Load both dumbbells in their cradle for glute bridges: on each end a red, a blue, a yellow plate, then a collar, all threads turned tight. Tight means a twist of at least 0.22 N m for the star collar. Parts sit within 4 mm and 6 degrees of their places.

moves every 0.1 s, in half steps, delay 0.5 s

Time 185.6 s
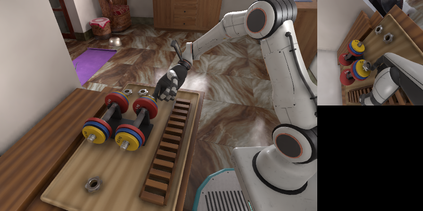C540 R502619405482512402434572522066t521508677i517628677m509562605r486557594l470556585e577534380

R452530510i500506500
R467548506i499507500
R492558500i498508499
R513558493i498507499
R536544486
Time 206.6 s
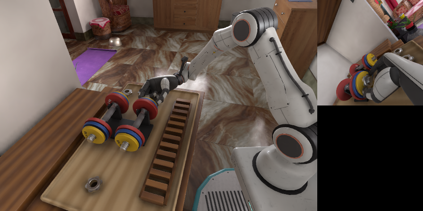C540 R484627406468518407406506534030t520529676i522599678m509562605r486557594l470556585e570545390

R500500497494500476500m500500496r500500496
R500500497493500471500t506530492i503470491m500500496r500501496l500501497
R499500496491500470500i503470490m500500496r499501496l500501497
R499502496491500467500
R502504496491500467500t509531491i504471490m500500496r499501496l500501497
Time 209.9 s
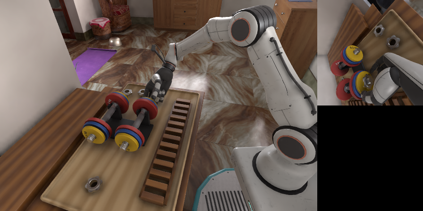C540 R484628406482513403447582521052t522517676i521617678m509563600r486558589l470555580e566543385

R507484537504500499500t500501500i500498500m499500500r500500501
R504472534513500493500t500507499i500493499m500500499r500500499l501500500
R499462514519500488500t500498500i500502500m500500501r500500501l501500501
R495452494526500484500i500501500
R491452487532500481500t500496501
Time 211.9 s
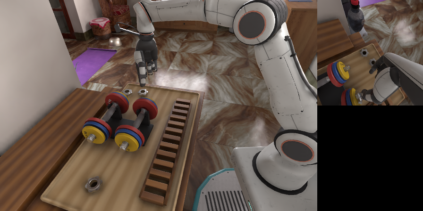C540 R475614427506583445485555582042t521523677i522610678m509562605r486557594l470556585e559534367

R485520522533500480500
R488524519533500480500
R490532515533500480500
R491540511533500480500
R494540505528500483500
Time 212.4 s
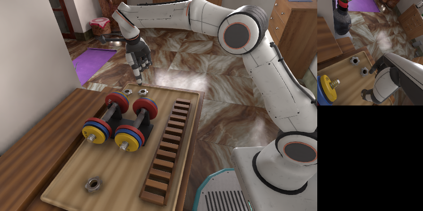C540 R471617437522593472494530595042t521523677i522610678m509562605r486557594l470556585e550540366

R497536500522500485500
R500524497513500491500
hold
hold
hold
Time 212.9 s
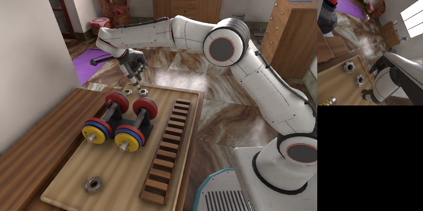C540 R469627443540592501497500600042t521523677i522610678m509562605r486557594l470556585e541546363

hold
hold
R503500500
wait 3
R506512503
R512528508
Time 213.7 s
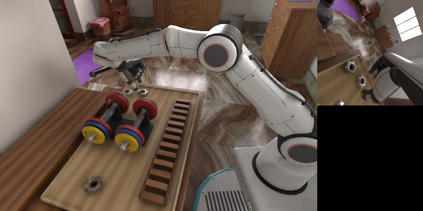C540 R469629443542590504497497600042t521523677i522610678m509562605r486557594l470556585e538548362

R514540509
R510540507501500501500
R508538503
R506528500
R503514500
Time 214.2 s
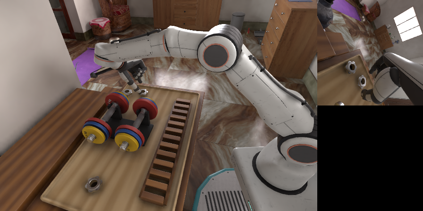C540 R470633444543590504497497600042t521523677i522610678m509562605r486557594l470556585e538549363

hold
Rt502500500
R504504499t503500500
Rt503505500i500498500
R504504499t502510500i500492500
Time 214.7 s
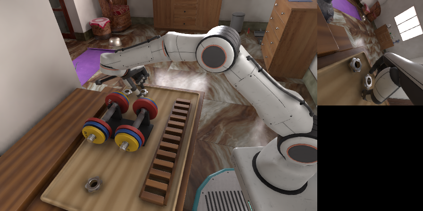C540 R471641446542591504497497600042t520523677i522610678m509562605r486557594l470556585e538550364

Rt502513500i500489500
Rt502513500i500489500
Rt503513500i500494500
Rt503507499i500496499m500500499r500500499l500500499
Rt504521496i502483496m500500496r500500496l500500496
Rt506532491i504472491m500499495l501500496
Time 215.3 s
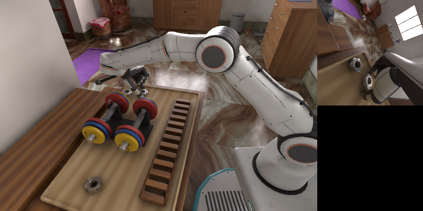C540 R471641445542591504497497600035t519526677i522603678m509562605r486557594l470556585e538550364

Rt506534490i504471491m500500495r500500496l501501496
Rt506534490i504472491m500500495r500500496l501501496
Rm500500495r499500496
Rm500500496r499500496l500501497
Rt506532491i504471491m500500496r500501496l500501497
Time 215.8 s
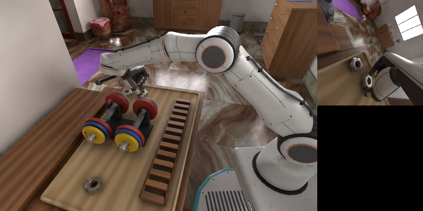C540 R471641445542591504497497600022t518535676i523593677m509561601r486557590l470556581e538550364

R503498500m500500496r500501496l500501497
R503484500m500500496r500501496l500501497
R501464499500498503500t506531491i503472491m500501497r499501497l500501497
R499446496497492508500t504526493i502476492m500501497r499502498
R499444493492488515500t504528493i503475492m500502498r500502498l500501498
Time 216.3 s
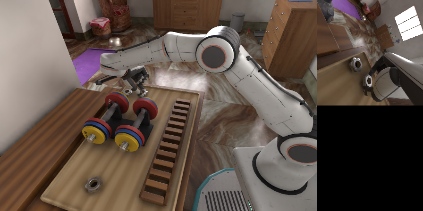C540 R471641445542591504497497600021t518536676i523594677m509561594r486557584l470558576e538550364

R498454489488484522500t503527493i503476492r500502499
R496462487486480526500t503526493i503476493r500502499
R493470487485478528500
R495474488485480528500t503524493i504478493
R495478488483480529500
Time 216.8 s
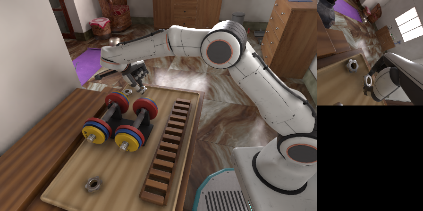C540 R471632445537593504492499600021t520536676i522594677m509563589r486559580l469559573e543544362

R495478488483480529500t502522494i503479494
R495478488485480528500t502524494i502477493
R495478488485478528500t503527493i503475492
R495478491483478529500
R495480491483480529500
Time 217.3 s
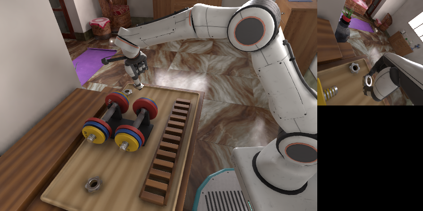C540 R467626441513599495472509596022t520536676i523594677m509564589r486561579l469560572e557532359

R493480490483480529500
R493480490483480529500t502526493i503476492
R492480491485478531500
R493480493486480529500
R493482493483480529500
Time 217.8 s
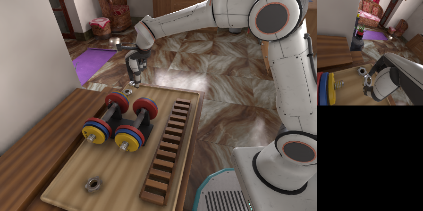C540 R464621438491598481451512586022t520536676i522594677m509564589r486561579l469560572e567527359

R492484491483480529500
R492488491483478529500
R492490491483478526500
R492494491483480526500
R492498491483480529500
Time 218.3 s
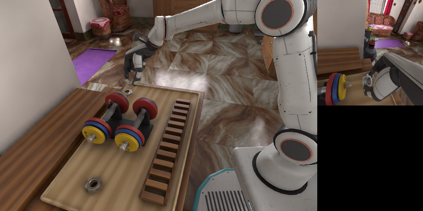C540 R461616435472589464432508573022t519536676i522594677m509564589r486561579l469560572e571527363

R493504493483480529500
R493508493483482526500
R495512491483482526500
R496516493485482525500
R495522494485482525500
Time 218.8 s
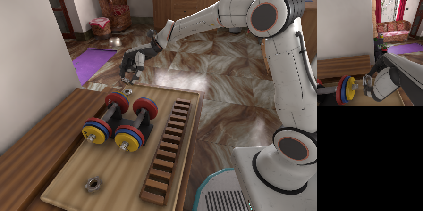C540 R457614431460573444417498556022t519536676i522594677m509564589r486561579l469560572e570532372

R496528493486482524500
R497536494486482524500
R499538496486482524500
R499538496488486519500
R500528494491490514500
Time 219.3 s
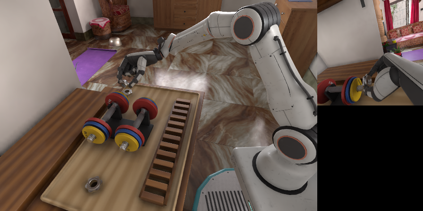C540 R455617429457557430411486544022t519536676i522594677m509564589r486561579l469560572e565543384

R500514494494494508500
hold
hold
hold
hold
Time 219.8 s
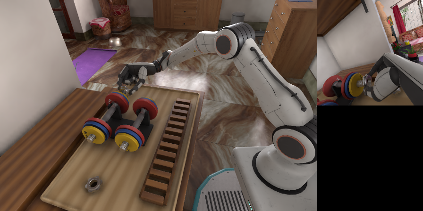C540 R455626427459541419409473532022t519536676i522594677m509564589r486561579l469560572e559559396

R499500490497498500500
R496502481
R495502477
R495496477500498500500
R497498479
R496498481499500499500
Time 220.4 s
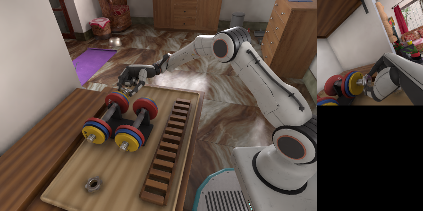C540 R454627426460539417409473532022t519536676i522594677m509564589r486561579l469560572e558561396

R496498487495500486500
R495498491491500470500
R493500493490500463500
R493500493490500466500t506526493
R495500494490500463500
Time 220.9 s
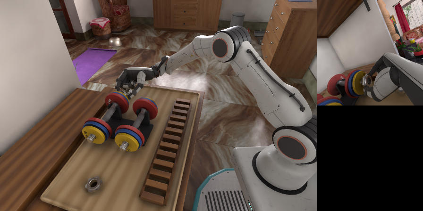C540 R453627421460539417409473531022t518536676i522594677m509564589r486561579l469560572e557559394

R493500493490500463500
R493500493490500463500t506527493i504475492
R495500494490500463500
R493502493490500463500
R495500491490500466500t506528492i503475492
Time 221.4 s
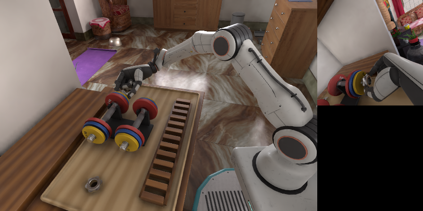C540 R453627422474541413406509532022t517536676i522593677m509564589r486561579l469560572e556557393

R496500493494500479500
Ri503474492
Rt507529492
hold
R501498499
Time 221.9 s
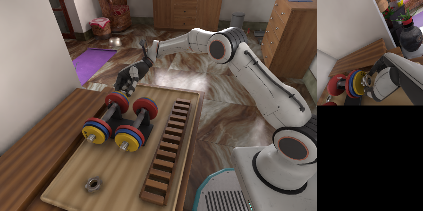C540 R452627422486538409414541530022t517536676i522593677m509564589r486561579l469560572e553561393

hold
hold
hold
R501498499
hold
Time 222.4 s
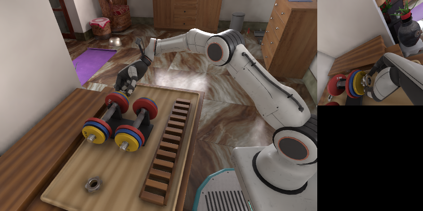C540 R452627422487538409414542530022t518536676i522593677m509564589r486561579l469560572e552562393

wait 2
Rt506527493i504476492
R500498494499500496500t503513497i502488497
R497500491496500490500t499500500i499500500
R497500491498500489500t500499500i500501500
R499500493498500489500t501499500i500502500
R499500493497500491500t501498500i500502500r501500500l499500500
R499500493497500494500t501497500i500503500
Rt503491500i499511500m500499507r501497504l500499502
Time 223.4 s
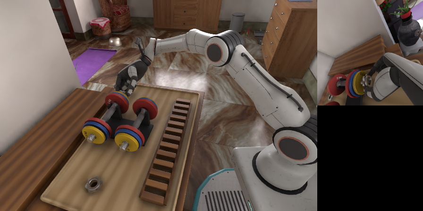C540 R452627422489537408416546529024t518534676i522594677m509564589r486561579l469560572e552563393

R502498496499500496500t504485500i499519500m500499508r499497509l502497507
R507488496489502488500t505480500i500523500m500500508r499497509l502496507
R512480495479504484500t502482500i500519500m500500508r499499504l501498507
R520480492485502490500t500490500m500499508r500500503l500500504
R526484490494500497500i500504500r500500503l500501504
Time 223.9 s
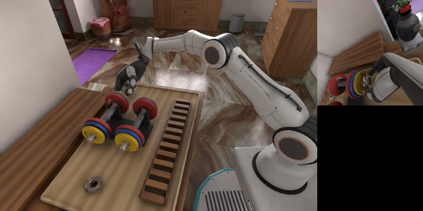C540 R452627421491536407419552528034t519527676i521602677m509563593r487559582l468559573e550565394

R524496491l501500502
R519510494i500500501r500500503l501500502
R526516492m499500501r500500503
R536514489i500498501l500499502
R547500486i500496500
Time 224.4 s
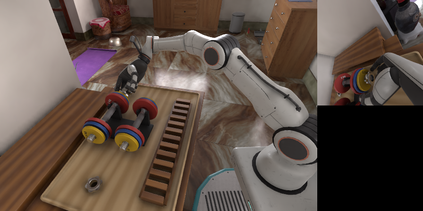C540 R456623419491527404424561524064t521508676i521625677m509562604r486557591l469556582e551564394

R553486484i500494500
R546462485i500492500
R529442490i502490501
R503432494i504491501
R477434499i505496501
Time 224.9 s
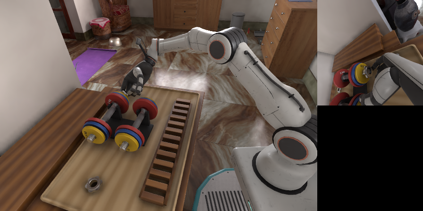C540 R464627417491527404424561524067t521508676i521630678m508562605r486557594l469555585e555558392

R455454504i505502501
R442476508i504505501
R442504511i502507500
R449524509i501507500
R467544506i499508499
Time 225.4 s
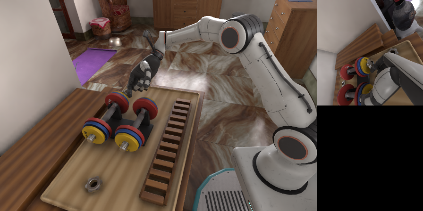C540 R468613416491528404425562525060t521508676i521617678m508562605r486557594l469555585e560549388

R484558501i498508499
R509558495
R530550488i498503499
R546528485i498501500
R554506482i498498500
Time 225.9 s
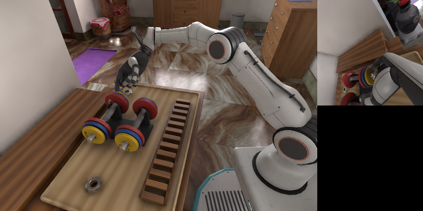C540 R456616418493527404424561523062t521508676i524622679m508562605r486557594l469555585e552561393

R553480484i499497501
R544460486i500492501
R523442492i502490501
R499432499i504490501
R472434502i505496501
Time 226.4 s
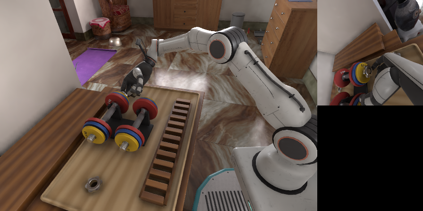C540 R465626415491526404424561524068t521508676i520633677m508562605r486557594l469555585e555556391

R452454504
R442482508i504505501
R442506511i502506500
R452530510i501507500
R466548507i500508499
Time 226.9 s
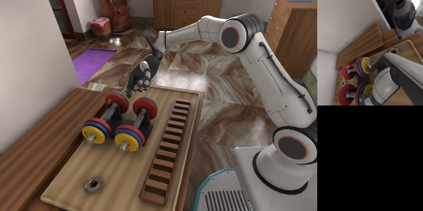C540 R468614415491528404425562525061t521508676i520617678m508562605r486557594l469555585e560549388

R489560500i499508499
R512556492i498506499
R534544487
R549526485i497500500
R556500484i498498500
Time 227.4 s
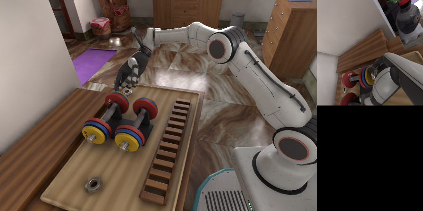C540 R455617418493527404424561523063t521508676i524623679m508562605r486557594l469555585e552561392

R553478484i499495500
R539458486i500495500
R519444491i501493501
R494436497i503493501
R470432506i505494501
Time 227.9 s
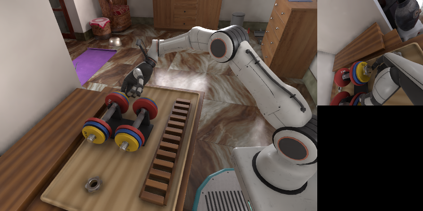C540 R464626414491526404424561524067t521508676i521630678m508562605r486557594l469555585e556555391

R446452509
R439486510i503507501
R443514512i502511500
R452536510i500515500
R472556505i498514499
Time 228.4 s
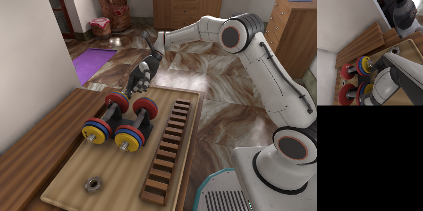C540 R468613413491527404426562524060t521508676i520616678m508562605r486557594l469555585e559548387

R492564497i498511499
R517558489i498504499
R536542486i498499500
R551518485i498495500
R556498484i499494501
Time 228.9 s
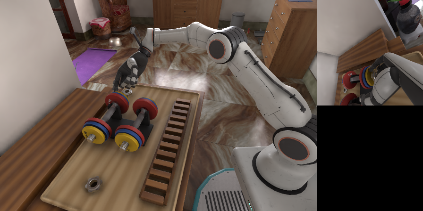C540 R455617417492527404424560523065t521508676i524627678m508562605r486557594l469555585e551561392

R549472485
R537454487i500494501
R514440492
R490434498i503493501
R464438506i505498500
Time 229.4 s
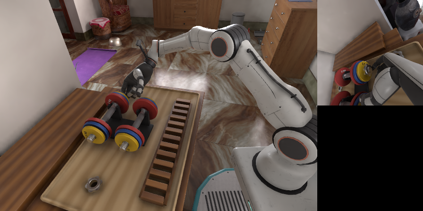C540 R466626413491527404424561524066t521508676i521629678m508562605r486557594l469555585e556554390

R446460509i504506500
R440492512i503505500
R444514511i502507500
R457536507i501508500
R473548500i500510499
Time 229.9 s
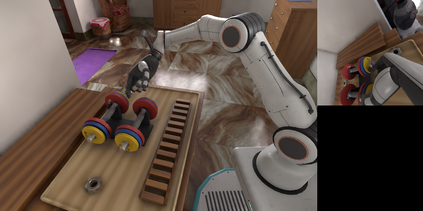C540 R467613412491527404425562524061t521508676i521618678m508561605r486557594l469555585e559548386

R487538498i498509499
Ri498506499
hold
R500500497
Ri499499500
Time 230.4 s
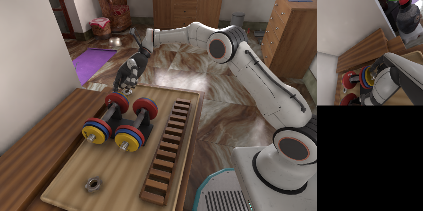C540 R455617416492528404424561524063t521508676i524623678m508562605r486557594l469555585e552560391

R503508497
R507514496i499497501
R517524495i499497501
R526526492i499496501
R533522488i499495500
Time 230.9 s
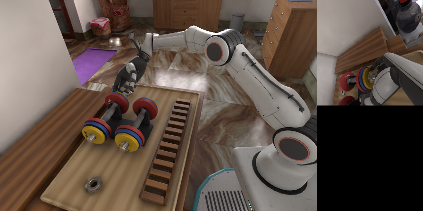C540 R454620416492527404424561524066t521508676i522629677m508562605r486557594l469555585e551561391

R539510486i500495500
R542498486
R540488487i501495500
R536476489
R527466494
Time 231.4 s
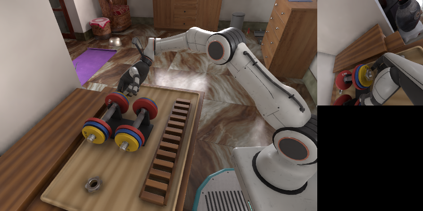C540 R460626414491527404424561524065t521508676i520627678m508562605r486557594l469555585e553558391

R520464506i502495501
R515466522501498504500i503494501
R512474522506500516500i503493501
R511482509510500526500i502495501
R506486500513500532500i500501500
